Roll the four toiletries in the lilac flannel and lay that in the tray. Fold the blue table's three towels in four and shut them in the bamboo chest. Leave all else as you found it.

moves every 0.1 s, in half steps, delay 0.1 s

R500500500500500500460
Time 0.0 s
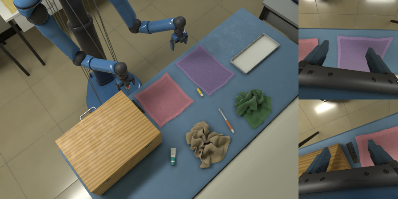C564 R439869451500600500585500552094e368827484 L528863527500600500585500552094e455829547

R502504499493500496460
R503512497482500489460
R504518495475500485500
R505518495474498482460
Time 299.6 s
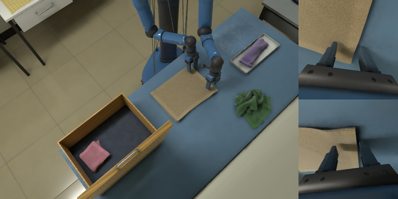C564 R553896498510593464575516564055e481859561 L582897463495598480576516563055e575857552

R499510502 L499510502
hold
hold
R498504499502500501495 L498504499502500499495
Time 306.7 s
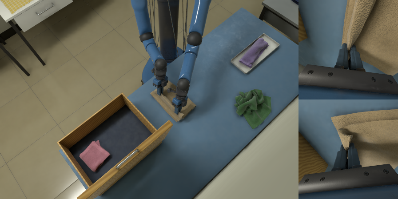C564 R494889448494590456572534561009e472858546 L521889412485591461571537560010e552827512

hold
R498500499500500500527 L499500498500500500527
hold
hold
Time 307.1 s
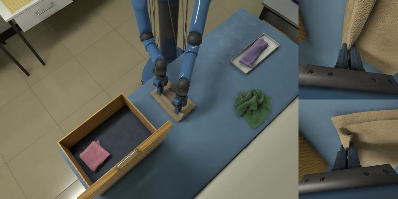C564 R493889448494590456572534561009e472858546 L521890412485591461571537560010e552827512

R500498500 L500498500
hold
hold
R498500499 L498500499
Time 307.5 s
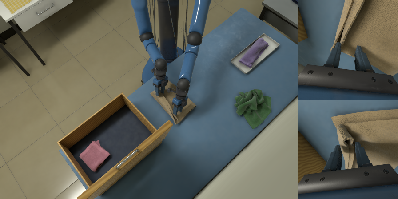C564 R493889447494590456572534561036e472858546 L521889412485591461571537560037e552827512

R495498496499500502500 L495498496498500501500
R491498493497500503500 L491496493495500503500
R483496485495500505503 L485494487495500505500
R475494479494500507500 L478494482495498505500
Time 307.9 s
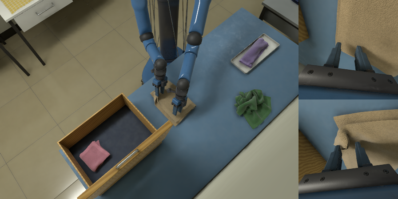C564 R492889447493589455571536560036e472858546 L520889411484590459571539559037e551827512

R471494476494502507500 L475494479492498506500
R475490479494502507500 L476490483493500504500
R485472487 L486474490495500503500
R495456496 L495458496
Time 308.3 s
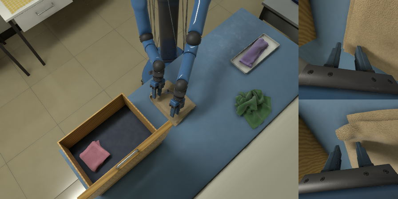C564 R487888442488587452570542558039e472857544 L515888407481587455569544557037e549823509

R498450499 L498450499
R498456499 L498454499
R498474499 L499474498
hold
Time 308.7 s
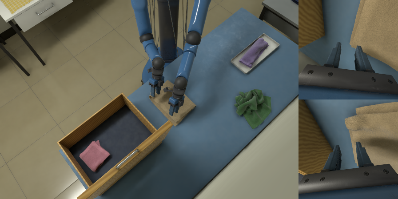C564 R486878441488586451570543558039e472856541 L514878407481587454568546557037e549824510

L500500500
hold
hold
hold
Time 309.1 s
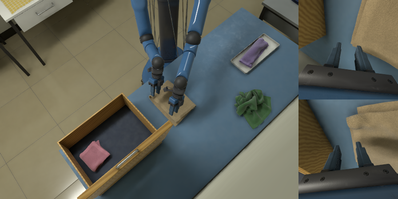C564 R486877441488587451570542558039e472856541 L514877406481587454568545557037e549824510

hold
R500498500
hold
L501498502
L501498502
hold
